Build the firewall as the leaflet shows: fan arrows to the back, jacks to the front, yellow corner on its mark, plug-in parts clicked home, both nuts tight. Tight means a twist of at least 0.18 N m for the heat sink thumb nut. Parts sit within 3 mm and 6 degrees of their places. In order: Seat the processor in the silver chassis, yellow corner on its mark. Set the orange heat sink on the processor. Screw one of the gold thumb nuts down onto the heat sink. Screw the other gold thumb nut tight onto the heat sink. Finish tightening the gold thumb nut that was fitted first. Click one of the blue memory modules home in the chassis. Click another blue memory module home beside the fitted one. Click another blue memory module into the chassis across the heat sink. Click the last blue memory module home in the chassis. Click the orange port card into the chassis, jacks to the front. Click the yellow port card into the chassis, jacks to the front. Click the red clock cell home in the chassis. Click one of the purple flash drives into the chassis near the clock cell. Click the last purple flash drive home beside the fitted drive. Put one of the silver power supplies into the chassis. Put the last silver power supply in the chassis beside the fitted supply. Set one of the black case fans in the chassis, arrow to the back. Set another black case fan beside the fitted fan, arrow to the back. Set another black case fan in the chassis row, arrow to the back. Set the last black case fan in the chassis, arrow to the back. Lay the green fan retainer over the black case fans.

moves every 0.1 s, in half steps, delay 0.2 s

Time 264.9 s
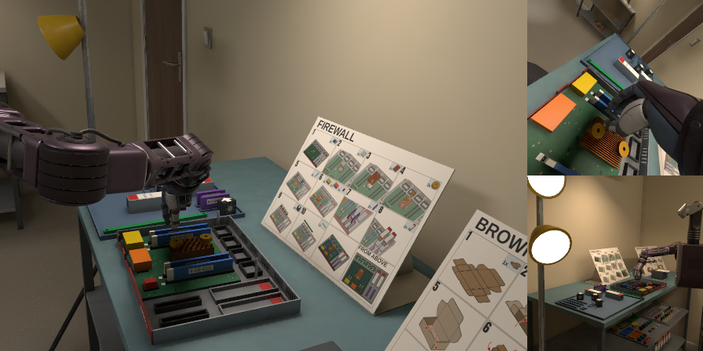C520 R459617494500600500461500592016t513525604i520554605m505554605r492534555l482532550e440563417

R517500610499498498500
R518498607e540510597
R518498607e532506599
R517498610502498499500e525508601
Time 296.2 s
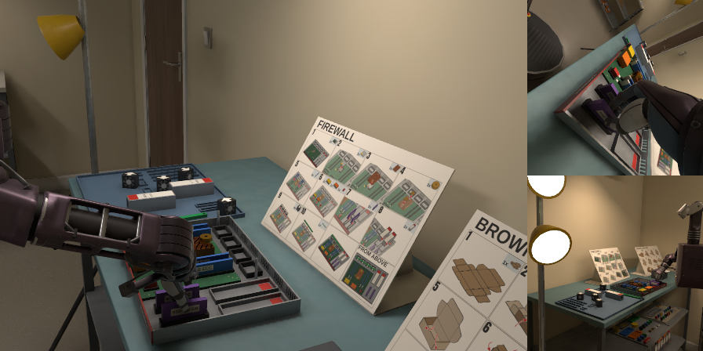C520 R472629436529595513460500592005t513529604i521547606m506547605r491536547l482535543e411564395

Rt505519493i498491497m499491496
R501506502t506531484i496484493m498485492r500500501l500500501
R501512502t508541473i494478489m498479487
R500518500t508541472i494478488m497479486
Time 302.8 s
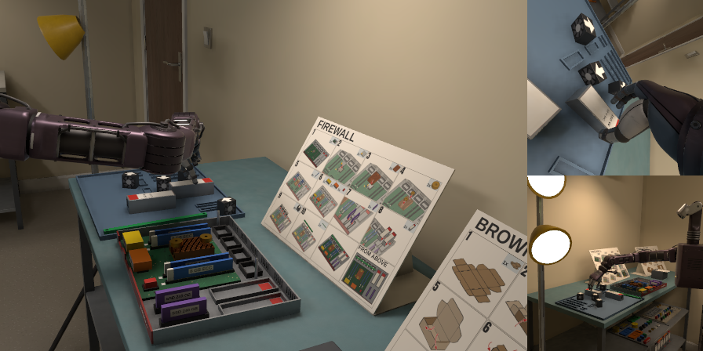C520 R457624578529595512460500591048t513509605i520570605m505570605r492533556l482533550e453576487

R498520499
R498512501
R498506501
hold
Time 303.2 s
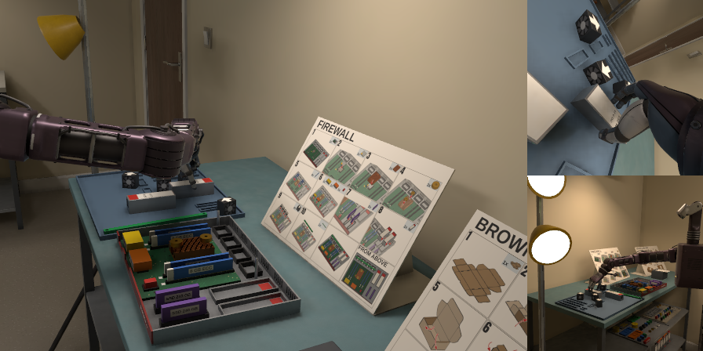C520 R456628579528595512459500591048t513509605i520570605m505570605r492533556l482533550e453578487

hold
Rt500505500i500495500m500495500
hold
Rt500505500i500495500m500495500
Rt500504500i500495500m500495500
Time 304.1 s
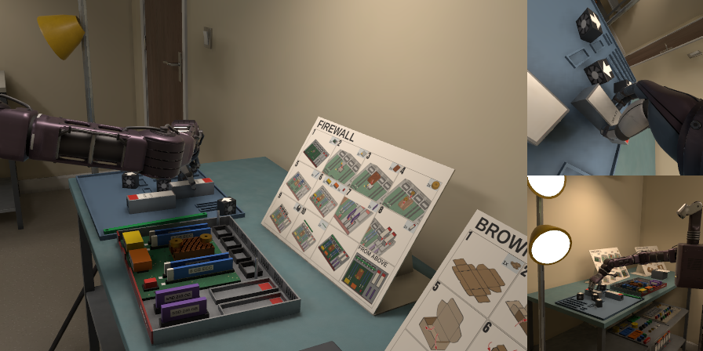C520 R456629579528595513459500591035t513515605i520563606m505563606r492533556l482533550e453579487

Rt500510498i499492499m500491499r500501498l500500499
Rt501517496i499487498m500487497r500500497l500500498
Rt501520495i499488498m500488497
Rt502521494m499488496r500500498l501500498
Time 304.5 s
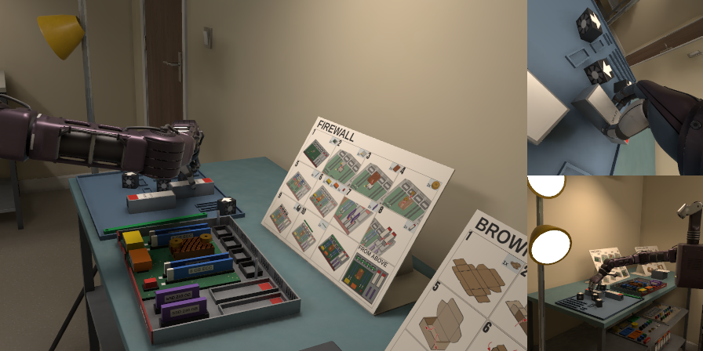C520 R456629579528595512459500591033t513517604i520563605m505563605r492534555l482533550e453579487

Rt502522494r500500498l501500498
Rr500500498
Rr500500498l500500498
hold
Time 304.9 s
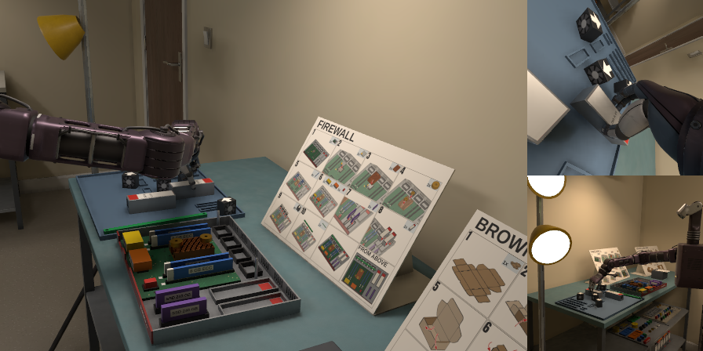C520 R456629579528595512459500591031t513517604i520561605m505561605r492534552l483533547e453579487

R496484499m500489497r500500498l500500498
R498458499
R498436499e508464498
R498428494i499489497r500501498l500501499
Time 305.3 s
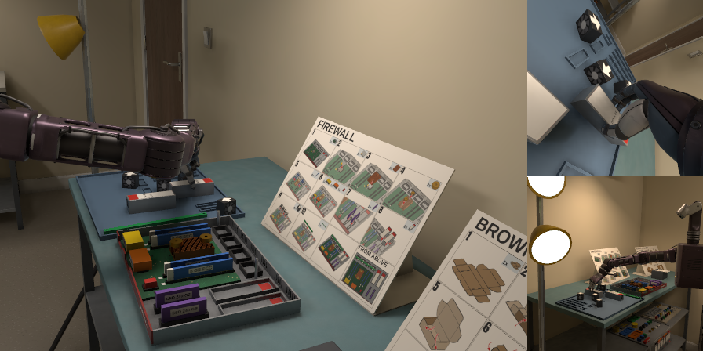C520 R456627579528595512459500591031t513518605i520561605m505561605r492533550l482533545e453579487

R502436480
R513452454
R524466428
R532478405
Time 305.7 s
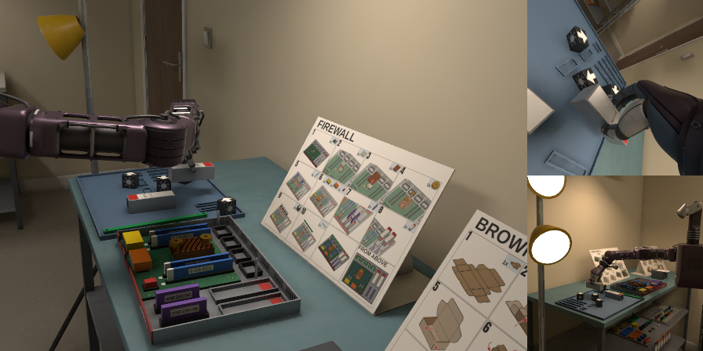C520 R457615576528595513459500591031t513517605i520561605m505561606r492534548l482534544e454572485

R534486393r500501499l500501499
R535492389
R536496391
R536498391
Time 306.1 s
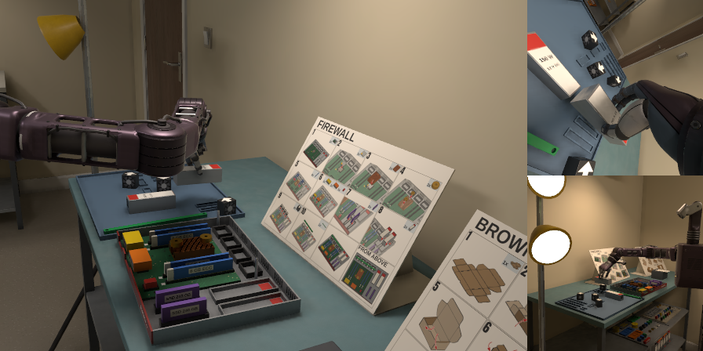C520 R464611556528595513459500591031t513517605i520561605m505561606r492535547l482535543e457570467

R536500391498502501500
R536498391
R536498391
R538496390500500500500
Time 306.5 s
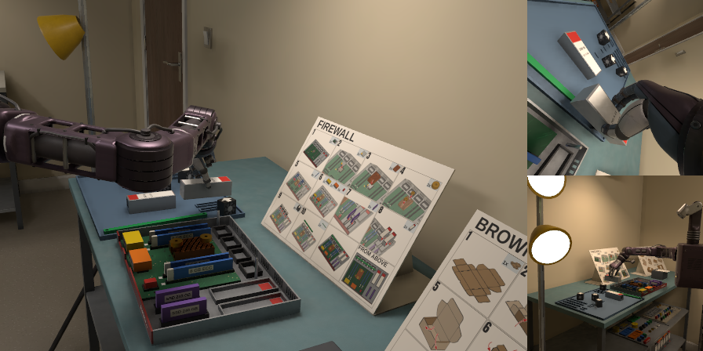C520 R471611534528595512460500592031t513517605i520561605m505561606r492535547l482535543e455569447

R538496390
R536498391
R536498393
R536498393
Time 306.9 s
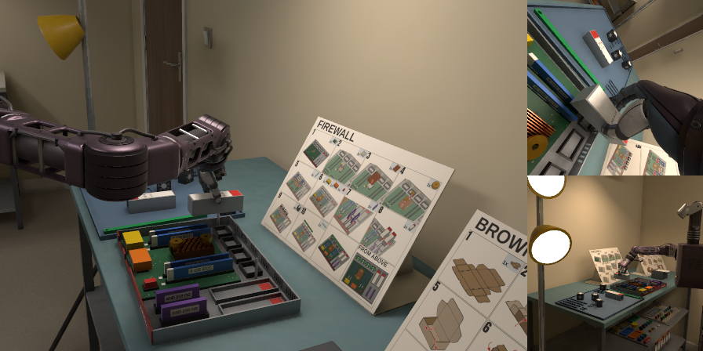C520 R479611511528595513460500592031t513517605i520561605m505561606r492535547l482535543e448566429

R538496392500502500500
R538498390
R536498393e473494466
R536502393
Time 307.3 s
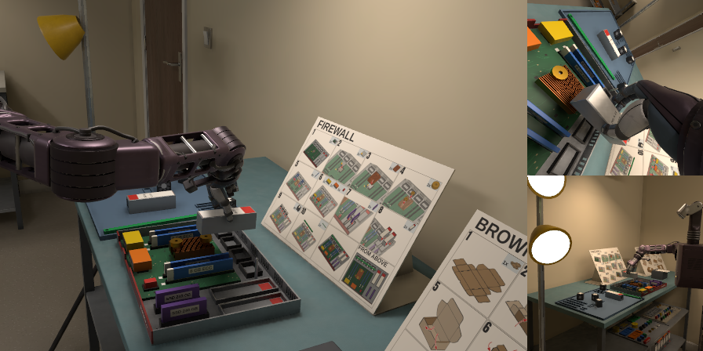C520 R487611489528595513461499592031t513517605i520561605m505561606r492535547l482535543e440562418

R536506397
R531512409
R521522433
R513532460
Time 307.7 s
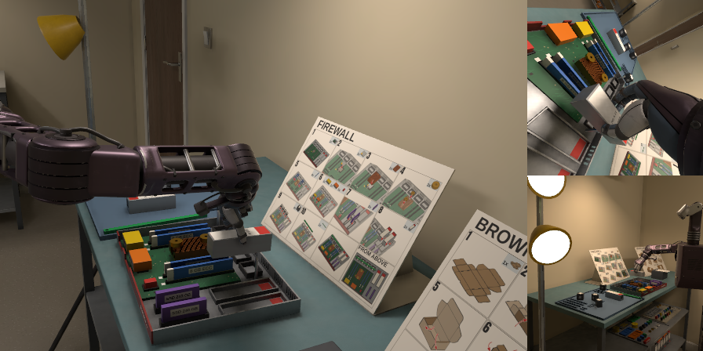C520 R494612467528595513461499592031t513517605i520561605m505561606r492535547l482535543e436560412

R505542484
R501548496
R496540501
R497522503
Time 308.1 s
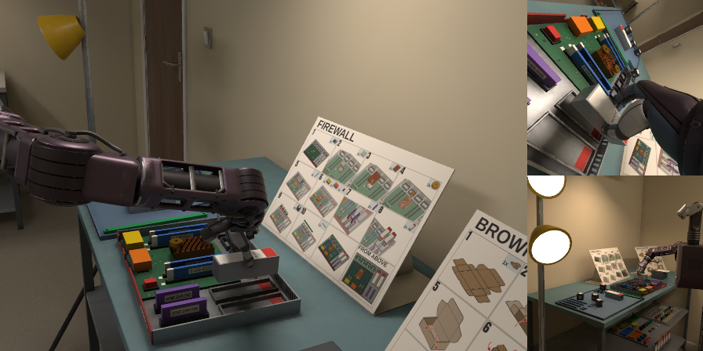C520 R497620459528595513461499592031t513517605i520561605m505561606r492535547l482535543e436561413

R497508503
hold
hold
hold
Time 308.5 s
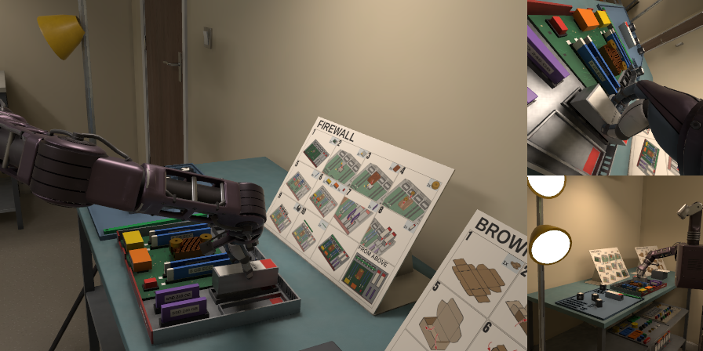C520 R497624460528595512461500592031t513517605i520561605m505561606r492535547l482535543e437562414

hold
hold
R499496502
hold
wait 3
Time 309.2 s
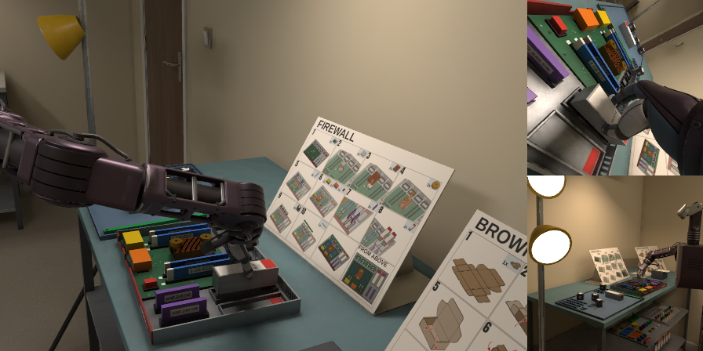C520 R497624460528595512461500592031t513517605i520561605m505561606r492535547l482535543e437562414

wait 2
R496498501499502498500
R492502500503502495500
R490506501502502493500
R494510500
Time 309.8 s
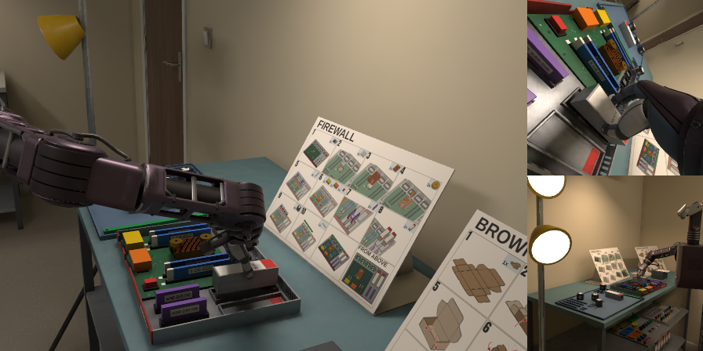C520 R497624460529595512462500592031t513517605i520561605m505561606r492535547l482535543e437562413

R498510501
R499510502
R499508502
R496510501
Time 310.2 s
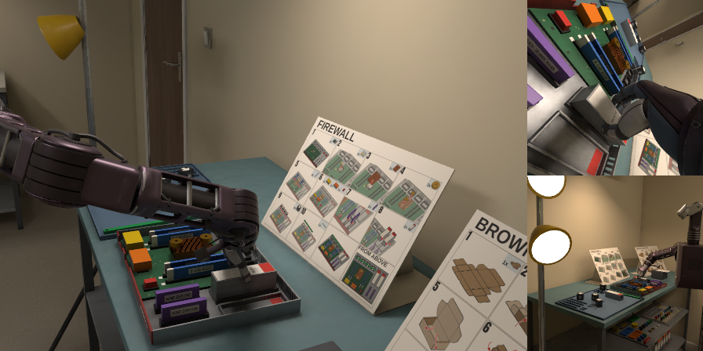C520 R496627460531594513462500593031t513517605i520561605m505561606r492535547l482535543e436562412

hold
hold
R496496501
hold
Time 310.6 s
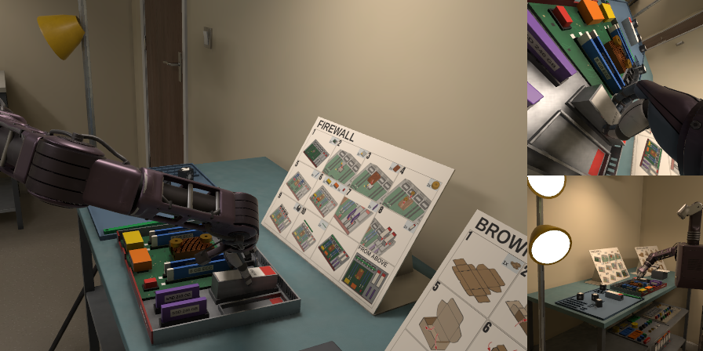C520 R496628460532594513462500593031t512517605i520560605m505561606r492535547l482535543e436562413

R496498501
hold
hold
hold
R496500499
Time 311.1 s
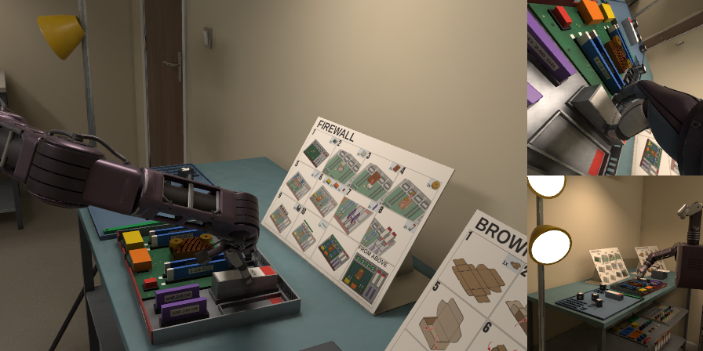C520 R497628460532594513462500593031t512517605i520560605m505561606r492535547l482535543e436562413

R496504499
R496506499
hold
R496506501500498500500
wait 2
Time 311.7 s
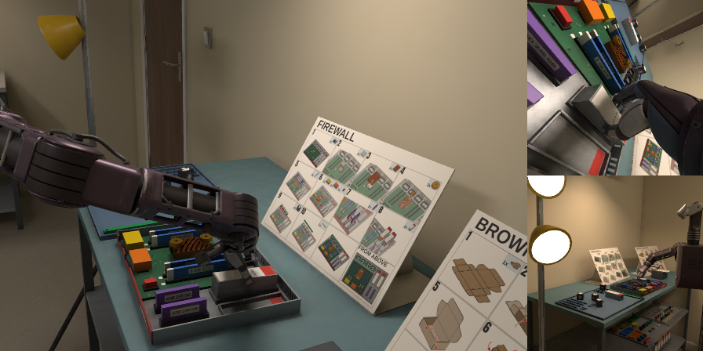C520 R496628460532594513462500593031t512517604i520560605m505561606r492535547l482535543e436562413

Rt502517496i499492499m500492497r500501500
R498498501t501506499i499497500m500497499
Rt500499500i500501500m500501500r500499500
R498492501t500497500i500503500m500503500r500499500
R498472501t500495500i500505500m500505500
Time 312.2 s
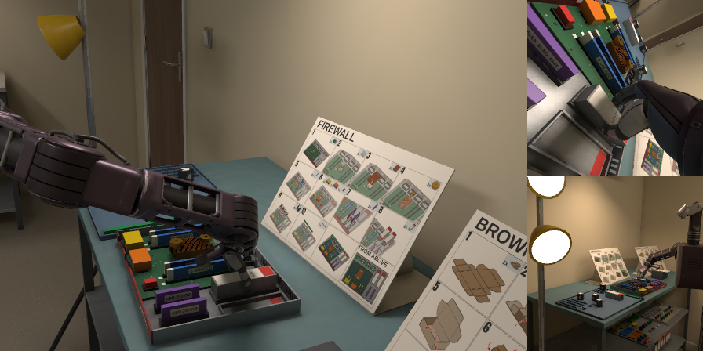C520 R496629460532594513462500592032t513517605i520561605m505561606r492536547l482535543e436562413

R497452503t500492500i500509500m500509500r500500503l500499503
R491450513501500502500t500494500i500506500m500506500r500499503
R482458529499500504500i500503500r500499506l500498505
R466472552497500505500l500500503
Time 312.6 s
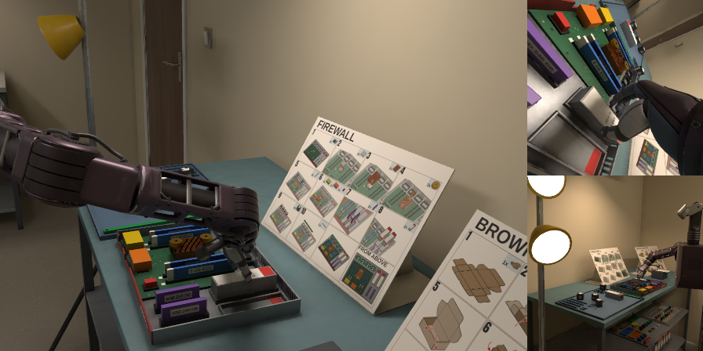C520 R496624460532594513462500592042t513512605i520566606m505567606r492535547l482535543e435561412

R451480573496500507500
R439488590497500509500t500501500r500500503l501500503
R435492597497500509500l501499502
R432498600497500509500
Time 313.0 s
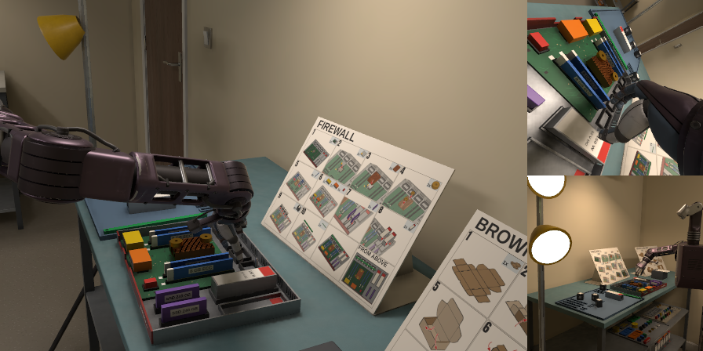C520 R490618469528595512462500592049t513509605i520570606m505570606r492534553l482534548e434559411

R434498600497500509500
R434500600497500509500
R432498600497500509500
R432500600497500509500
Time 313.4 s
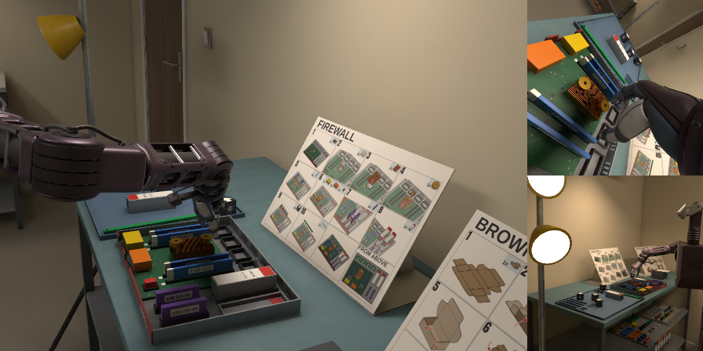C520 R477617488522597509462500592048t513509605i520570606m505570606r492534555l482533550e437561414

R432498600497500509500
R434500598497500509500
R434500598497500511500
R434498598497500511500e536526585
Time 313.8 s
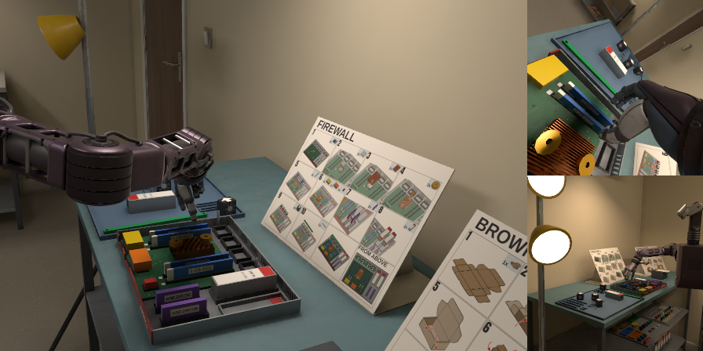C520 R464617509516599506461500592048t513509605i520570606m505570606r492534555l482533550e445566424

R432498598497500509500
R432500598496500507500
R432504598497500509500
R437510595497500509500
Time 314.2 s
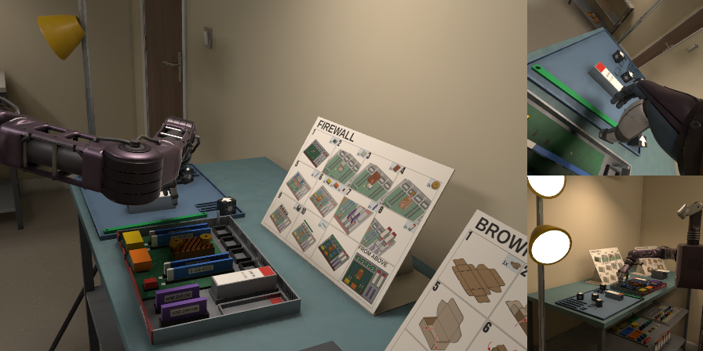C520 R450617529509600504461500592048t513509605i520570606m505570606r492534555l482533550e453572441

R441518587497500509500
R455526564498500507500
R470528538497500505500
R484522517
